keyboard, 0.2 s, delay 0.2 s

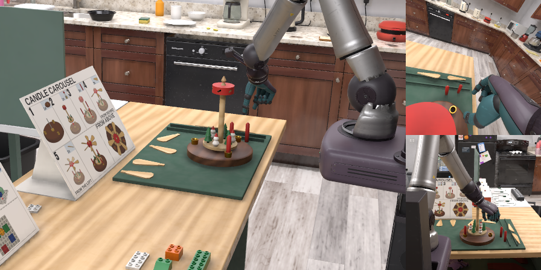R 175 527 1782, -22 96 16, 58 0 82, 29, tips 15 16 124, 15 77 125, 7 43 74, -10 40 66, -22 39 59. Base. Camera 689, 1 33 94, 100 -4 0

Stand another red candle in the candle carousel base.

> a1 f15 w29 k1 q5 l1
